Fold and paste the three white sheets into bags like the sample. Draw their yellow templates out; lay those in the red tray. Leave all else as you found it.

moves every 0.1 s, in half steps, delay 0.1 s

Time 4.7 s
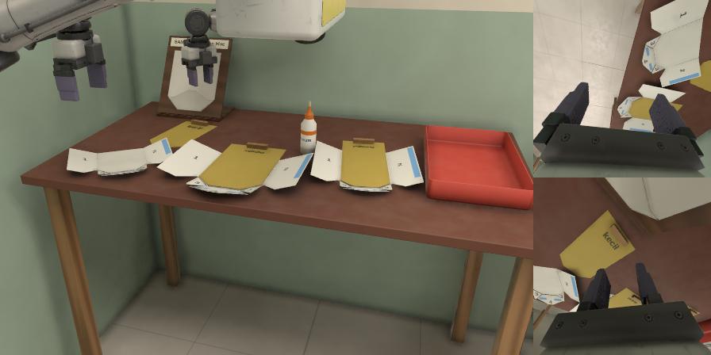C526 R450595613500600500579500562042e531552620 L404570497500600500525500597094e398531416

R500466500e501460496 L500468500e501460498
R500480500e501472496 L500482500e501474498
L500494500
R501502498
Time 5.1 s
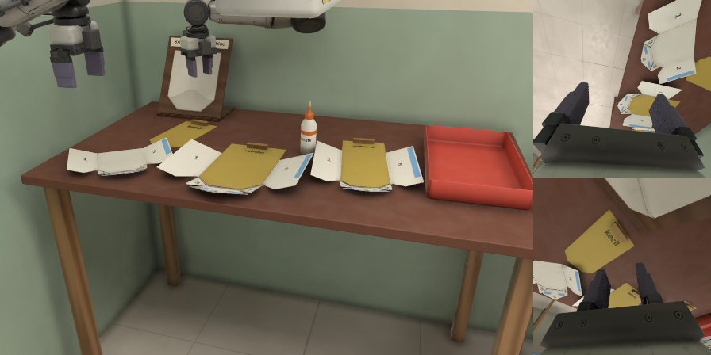C526 R449590613500600500579500562042e531544619 L404565497500600500524500597094e399523416

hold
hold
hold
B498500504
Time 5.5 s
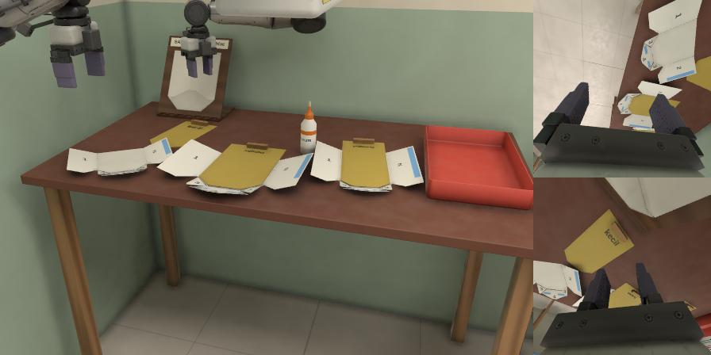C526 R450590613500600500579500562042e531544619 L404565497500600500524500597094e399523416

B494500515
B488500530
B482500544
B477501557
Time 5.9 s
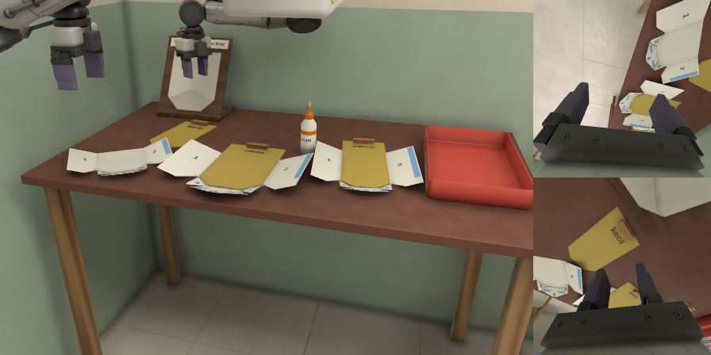C526 R446590610500600500576500565042e528544619 L406564492500600500520500598094e404523410

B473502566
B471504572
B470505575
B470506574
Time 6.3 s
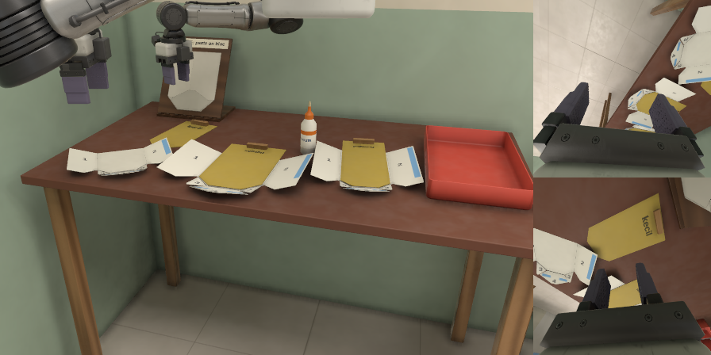C526 R434590590500600500561500580042e513544617 L419565466500600500499500600094e430523388

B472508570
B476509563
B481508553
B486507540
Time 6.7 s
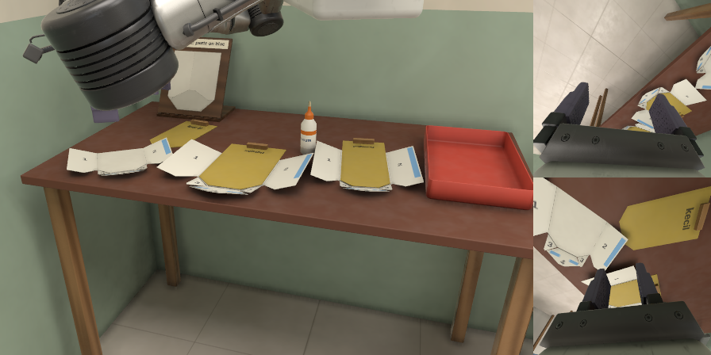C526 R426590566500600500544500590042e497544609 L436565441500600500480500598094e463523368

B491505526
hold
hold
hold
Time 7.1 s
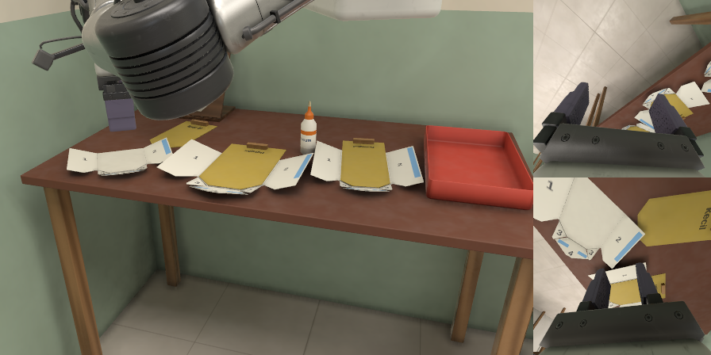C526 R424590557500600500538500593042e491544603 L442565434500600500473500596094e477523361

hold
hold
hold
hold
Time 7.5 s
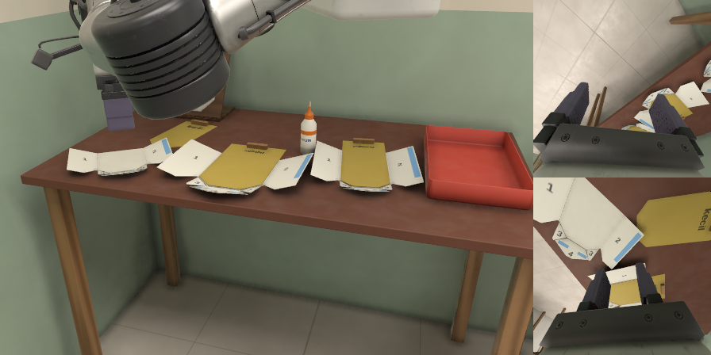C526 R424590558500600500538500592042e491544604 L441565435500600500474500596094e477523361

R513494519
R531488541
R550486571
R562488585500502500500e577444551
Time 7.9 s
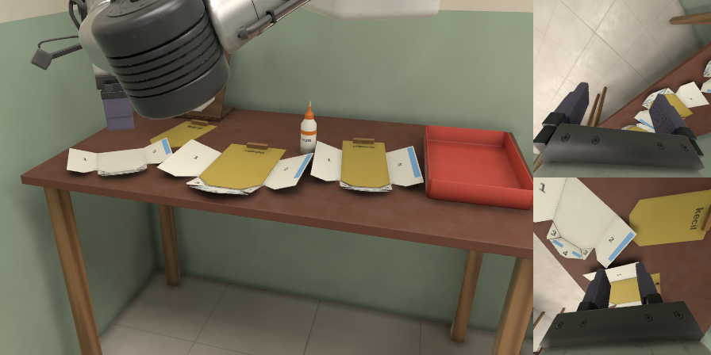C526 R428588564500600500538500592042e495541607 L441565434500600500473500596094e477523361

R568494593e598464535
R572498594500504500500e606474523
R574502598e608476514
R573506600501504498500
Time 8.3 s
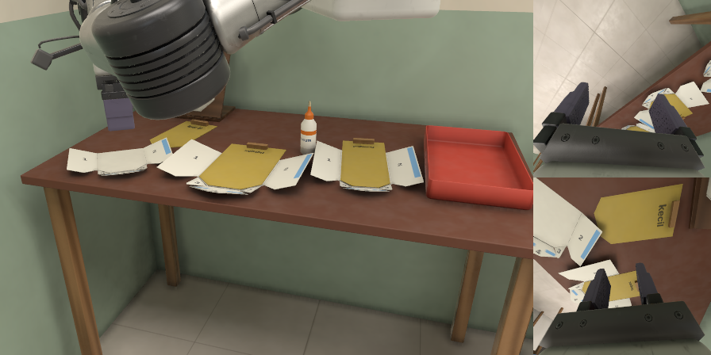C526 R440587581500600499539501592042e514532616 L441565434500600500473500596094e477523361

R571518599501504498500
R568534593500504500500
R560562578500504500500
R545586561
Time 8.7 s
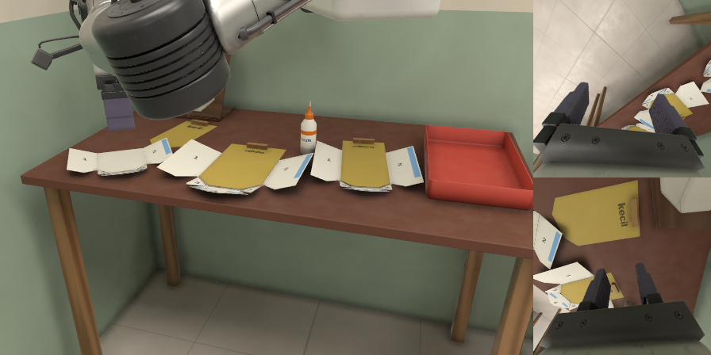C526 R455590601500600499542501591042e534529615 L441565435500600500473500596094e477523361

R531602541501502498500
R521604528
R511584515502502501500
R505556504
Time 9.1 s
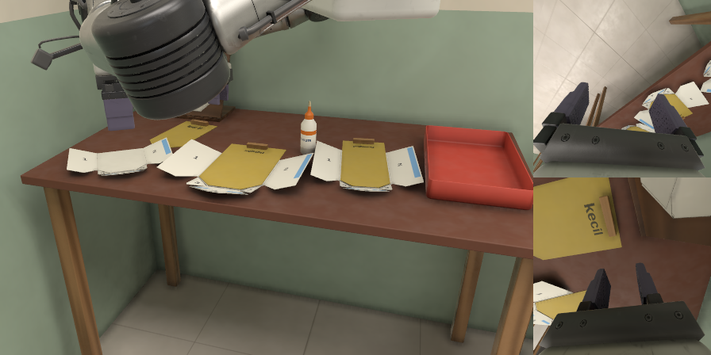C526 R462610612501600499543500590042e538535611 L441565435500600500473500596094e477523361

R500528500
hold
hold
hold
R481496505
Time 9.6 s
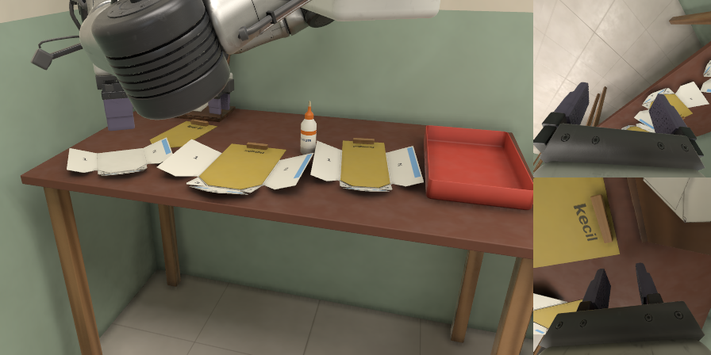C526 R463618612500600500544500590042e538538609 L441565435500600500473500596094e477523361

R457492511
R429488516
R419490519
R436500514
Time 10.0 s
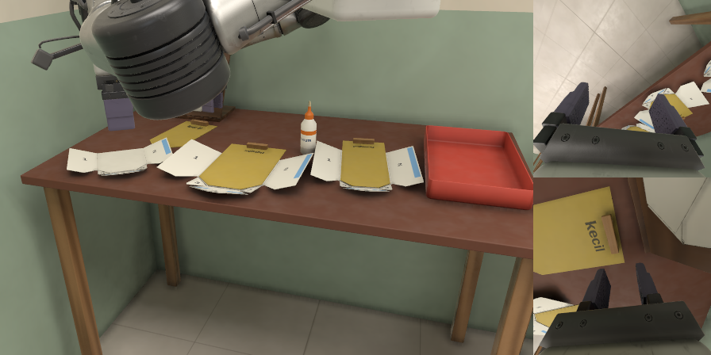C526 R457617614500600500544500590042e530539610 L441565435500600500473500596094e477523361

R464508509
R489510504
hold
hold
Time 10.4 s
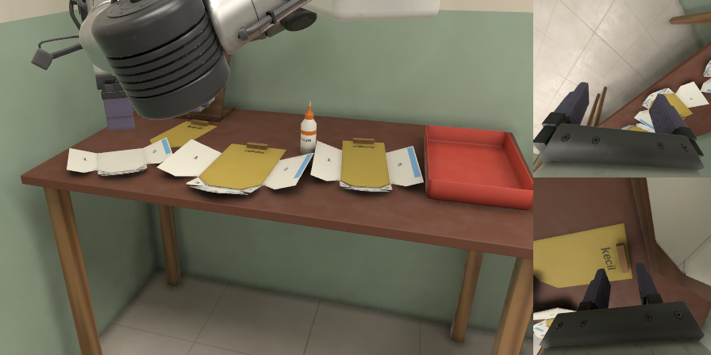C526 R446617616500600500544500590042e521541610 L441565435500600500473500596094e477523361

hold
R500518500500502500500
R497538500
R498550499
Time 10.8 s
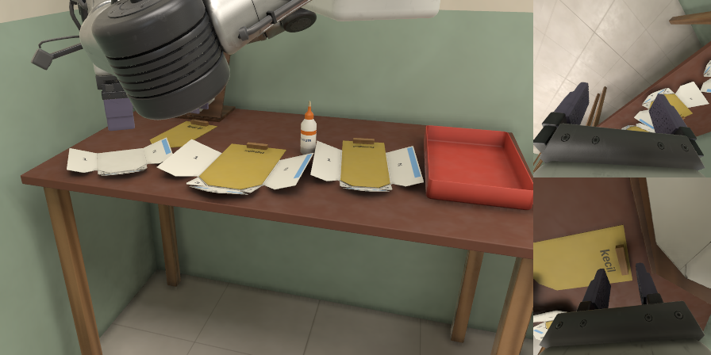C526 R446620617500600500545500590042e521542610 L441565435500600500473500596094e477523361

R498550499
R500540500
R499526502
R500512500
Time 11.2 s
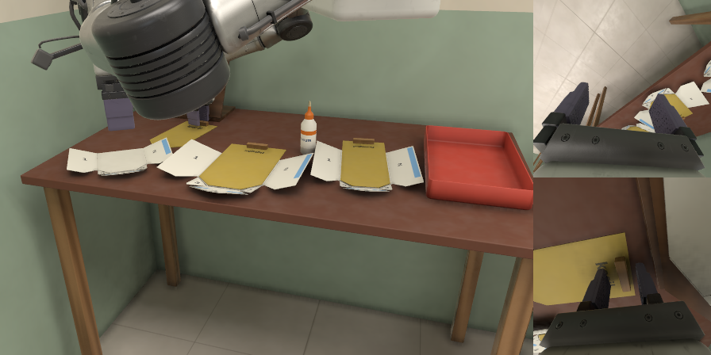C526 R445629616500600500545500590042e518547606 L441565435500600500473500596094e477523361

R500504500
hold
hold
R500498500501500498460
R500500500501500498460
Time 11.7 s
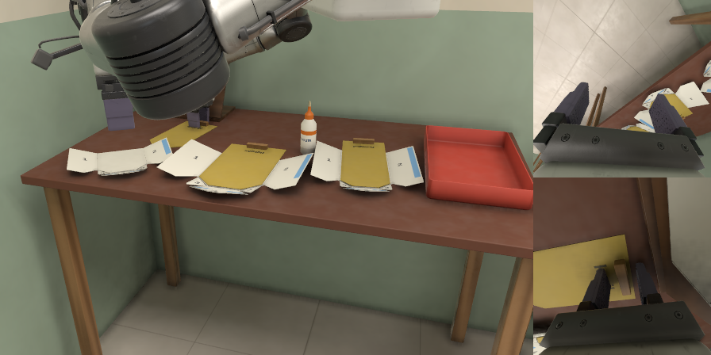C526 R445630616500600500545500590042e518548605 L441565435500600500473500596094e477523361

R500500500500500500460
hold
R500500500500500500464
R500500500
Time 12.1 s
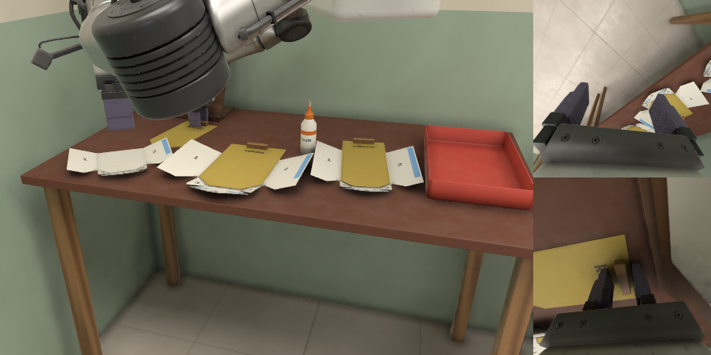C526 R445630616500600500545500590027e518548605 L441565435500600500473500596094e477523361

hold
hold
hold
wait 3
R496472499
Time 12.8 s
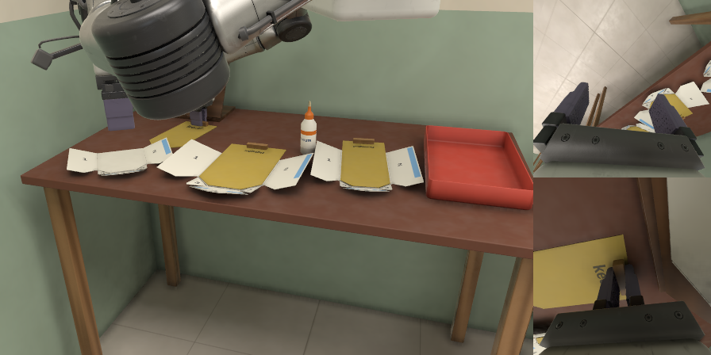C526 R445630616500600500545500590013e518548605 L441565435500600500473500596094e477523361

R487446494500498500500
R457426483500490500500
R424426466500478500500
R400444445500466500500
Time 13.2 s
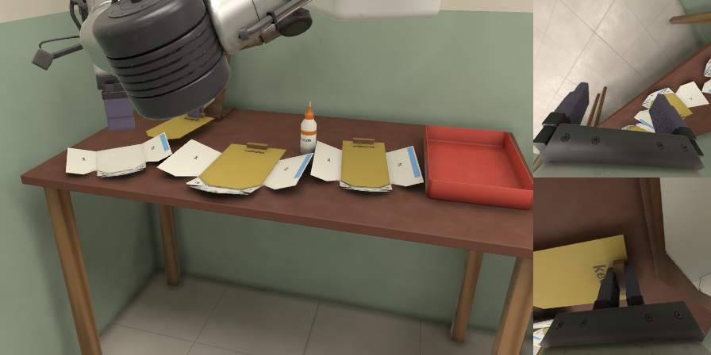C526 R442621615500600501542499591013e517544608 L442565435500600500474500596094e477523361

R395468433498458499500
R397488424497452500500
R400500420499450502500
R400508417499450502500
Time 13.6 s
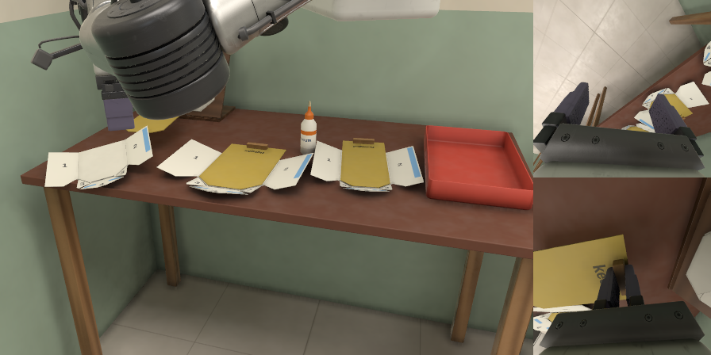C526 R421613602501600500514500599013e499545606 L441565435500600500473500596094e477523361

R401510415500452500500
R404514418500458500500
R413520423500466500500
R441528446499480502500
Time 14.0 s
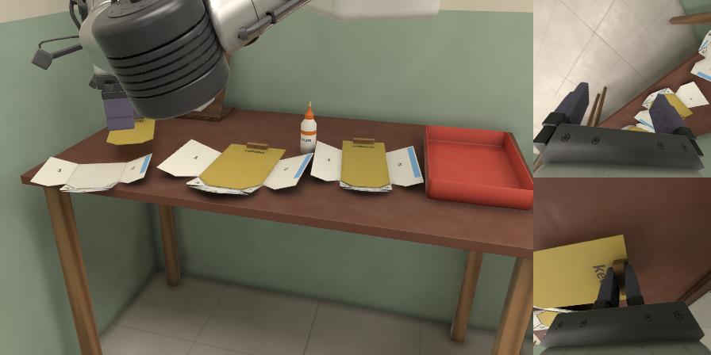C526 R400615584501600500480500598013e479550593 L441565435500600500473500596094e477523361

R469528472499490502500
R492520494
hold
hold
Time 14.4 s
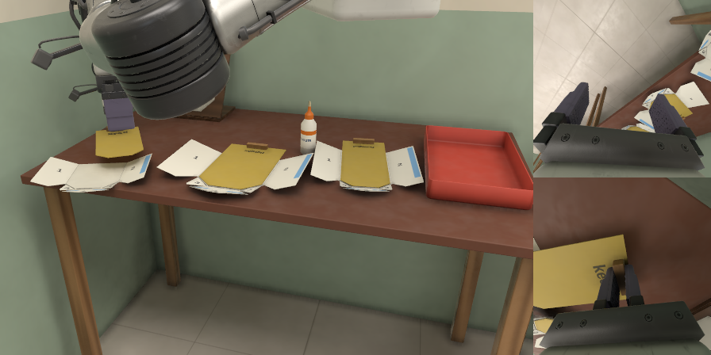C526 R392620576500600500470500595013e470552584 L441565435500600500473500596094e477523361

hold
R498498475500508500500
R495494444500516500500
R492490407500526500500
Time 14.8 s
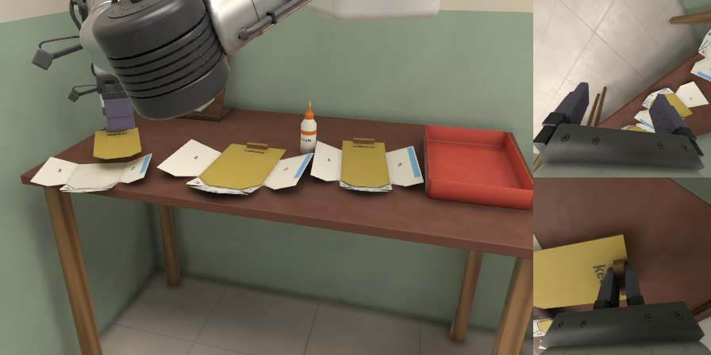C526 R391620573500600500473500596013e470553583 L441565435500600500473500596094e477523361

R491488396500532500500
R493498421500526500500
R496512461500512500500
R501512490
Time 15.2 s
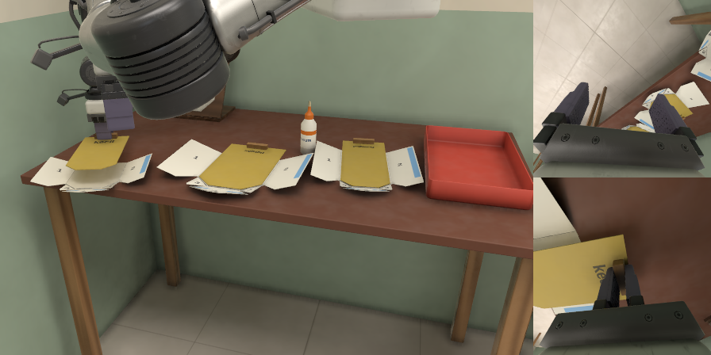C526 R390619556500600500491500600013e468557575 L441565434500600500473500596094e477523361

hold
hold
hold
R500518500
R500536500
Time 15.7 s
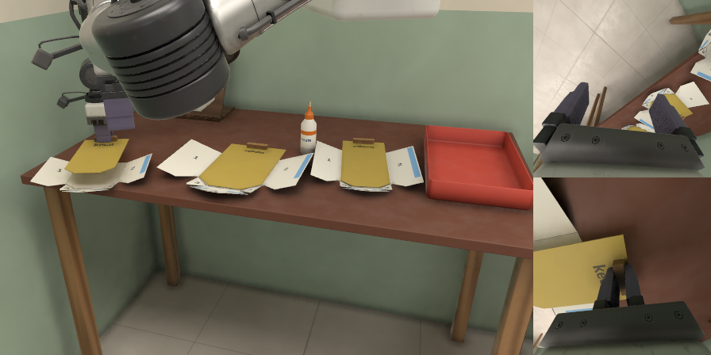C526 R390620555500600500492500600013e468558574 L441565435500600500473500596094e477523361

R500542497
R498536499
R499526502
R500516500500502500523
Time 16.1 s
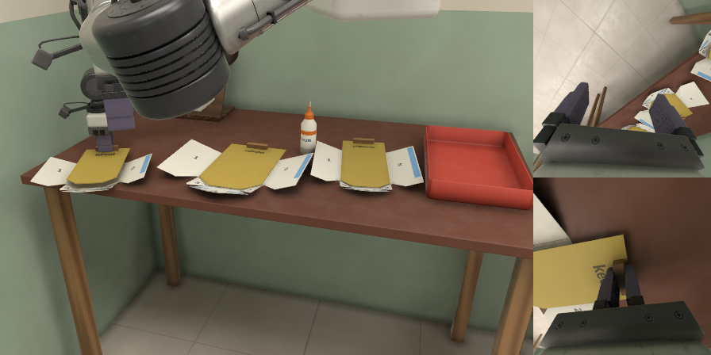C526 R390627555500600500492500600013e467559570 L441565434500600500473500596094e477523361

hold
hold
hold
hold
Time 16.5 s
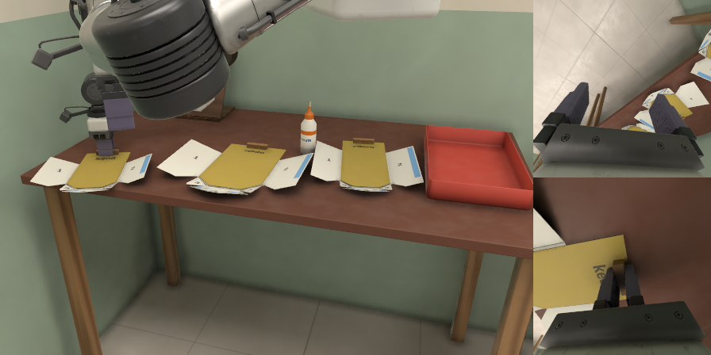C526 R390630555500600500493500600016e467559569 L441565435500600500473500596094e477523361

hold
hold
hold
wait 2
R501476496
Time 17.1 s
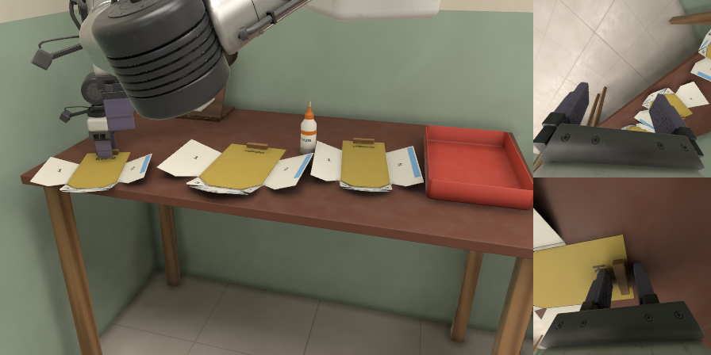C526 R390630555500600500493500600036e467559569 L441565435500600500473500596094e477523361

R501452483500500500539
R502442447
R506450406
R509468383
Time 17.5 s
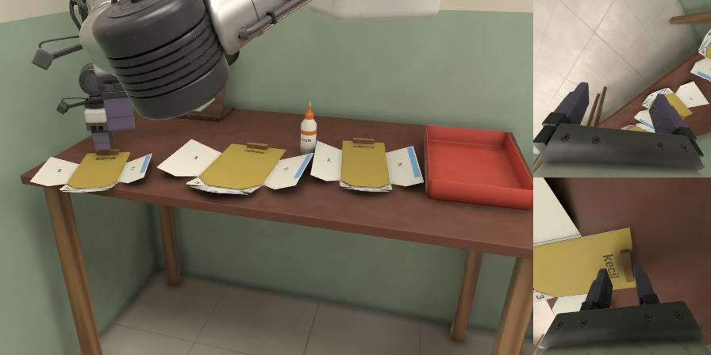C526 R390623552500600500493500600036e468559571 L441565435500600500473500596094e477523361

R508484387
R504504423
R502518460
R500518487
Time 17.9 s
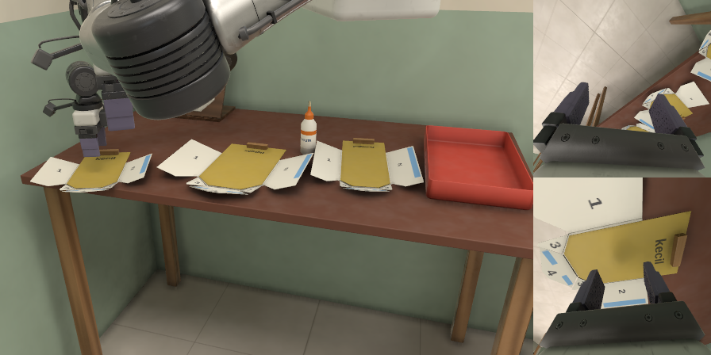C526 R392618529500600500493500600066e466562561 L441565434500600500473500596094e477523361

hold
R500500500
hold
R502506501
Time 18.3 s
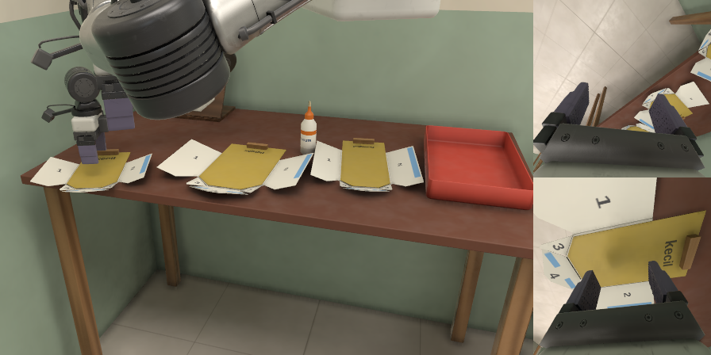C526 R392620527500600500493500600075e466563560 L441565435500600500473500596094e477523361

R500530500499498502500
R501554498
R503558497
R501542498
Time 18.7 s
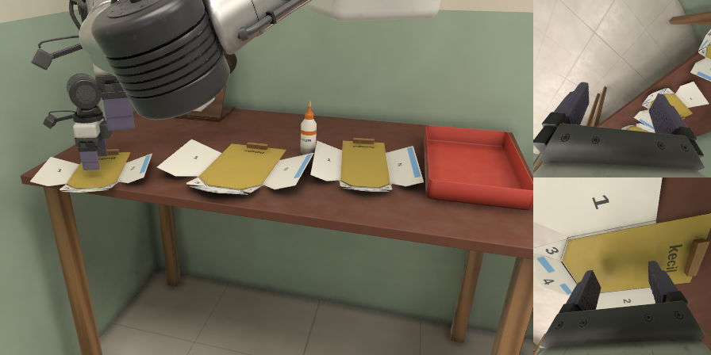C526 R392626527500600500492500600075e466564558 L441565435500600500473500596094e477523361

R504522508502502501500
R510510516502506501500
R523510532500514500500
R531510541500524500500
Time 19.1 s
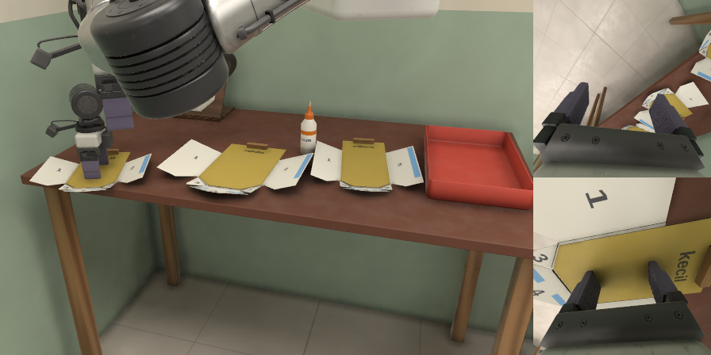C526 R392630528499600500494500600075e467564557 L441564434500600500473500596094e477523361

R533510545500530500500
R533510545500532500500
R533510548500532500500
R534510547500528500500
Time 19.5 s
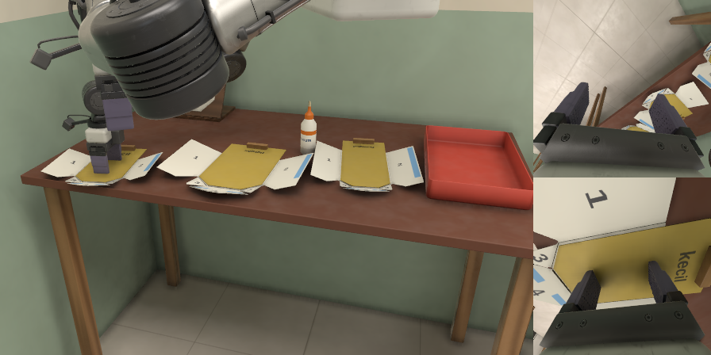C526 R397630536499600500513500599075e473566563 L441564434500600500473500596094e477523361

R527510536500520500500
R521510525500512500500
hold
hold
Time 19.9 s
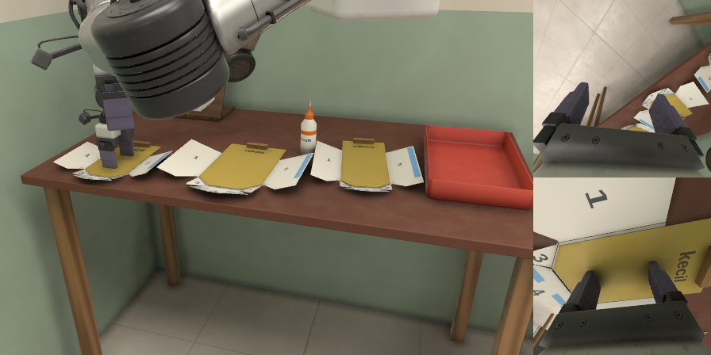C526 R401630543499600500527500596075e478567568 L441564435500600500473500596094e477523361

R507510504
hold
R509506505
R512486507
R521462515500500500497
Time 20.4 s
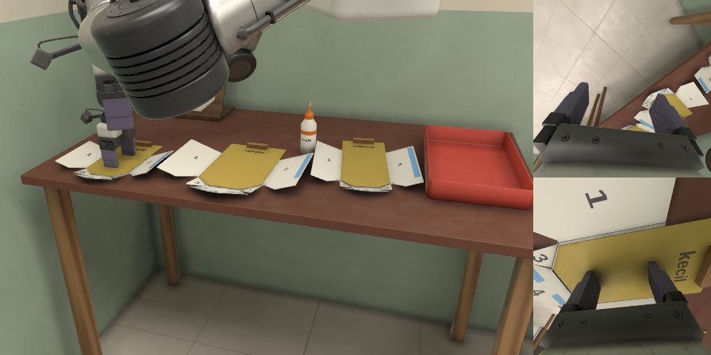C526 R402630544499600500528500596075e479567568 L441565435500600500473500596094e477523361

R546448536496498502500e547484565
R575452560489494504500
R598468576483490504500
R602480577477490502500
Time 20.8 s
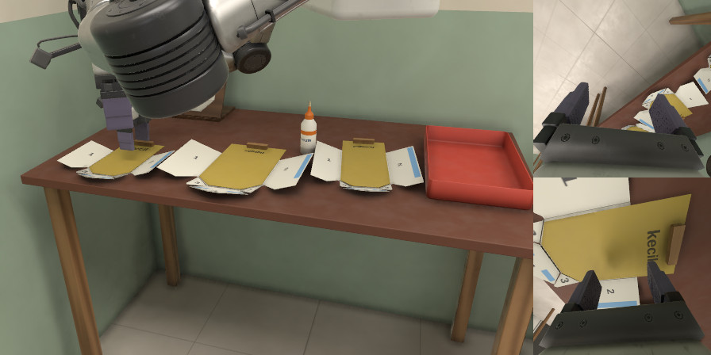C526 R411622551498600497526504596072e488564580 L441564434500600500473500596094e477523361

R603484573474490499500
R604484569473492495500
R612484559471496488500
R619482547470502480500e590456541
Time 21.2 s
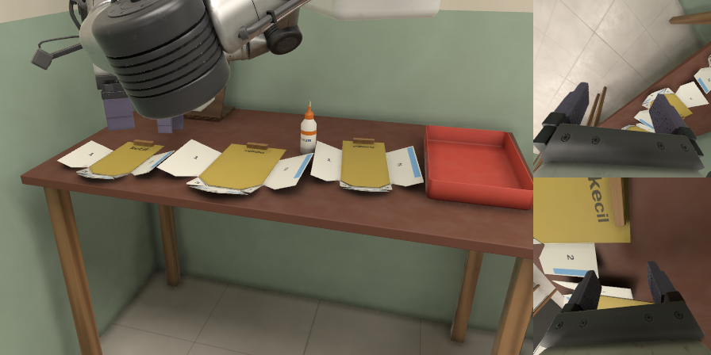C526 R436617568500597477519523595072e510555598 L441565435500600500473500596094e477523361

R623482530469506472500
R626480517467510465500
R627478504469514456500
R626476493471518450500
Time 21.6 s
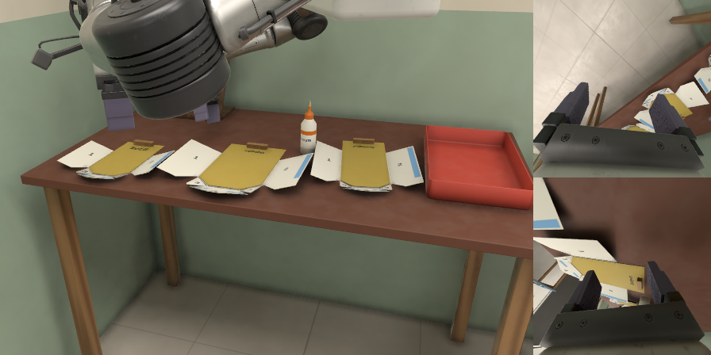C526 R462613574517587455531539587072e528546605 L441565435500600500473500596094e477523361

R622476485475520445500
R621476483476522441500
R619474485477524440500
R617474485477526440500
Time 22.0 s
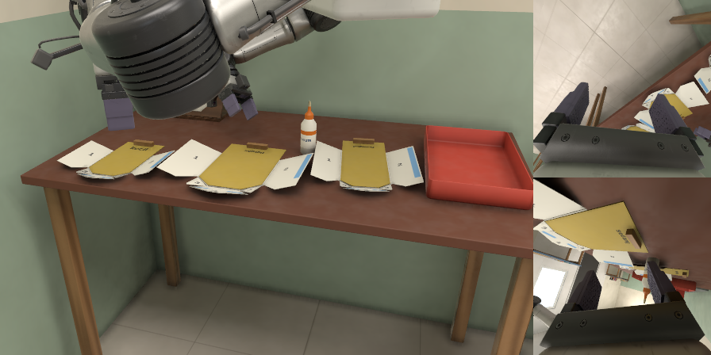C526 R487608571540566436559535573072e540541607 L441565435500600500473500596094e477523361

R615474487479526438500
R614476485480524439500
R612482484482522446500
R603490482486520454500
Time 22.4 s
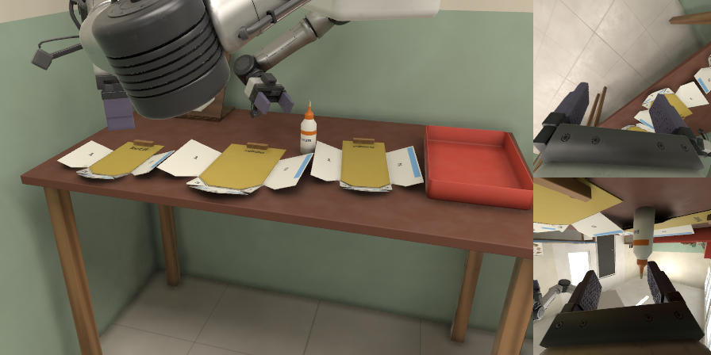C526 R512602569548535420582514556072e552536605 L441565435500600500473500596094e477523361

R575504482490514468500
R541516485494506485500
R513516490
hold
